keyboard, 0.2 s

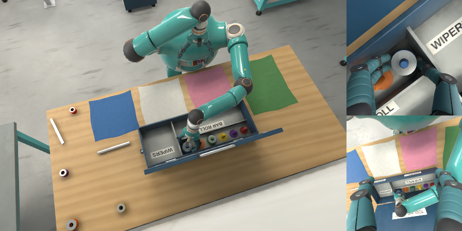R 86 810 643, 0 100 0, 99 0 12, 126, tips 0 -75 146, 12 74 147, -12 74 147. L 54 1143 307, -13 94 -33, -92 1 40, 56, tips 0 36 145, 12 -37 147, -12 -37 147. Base. Camera 1180, -2 92 39, 100 2 0

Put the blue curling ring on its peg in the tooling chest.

L> r5 z2 thumb 0 1 0
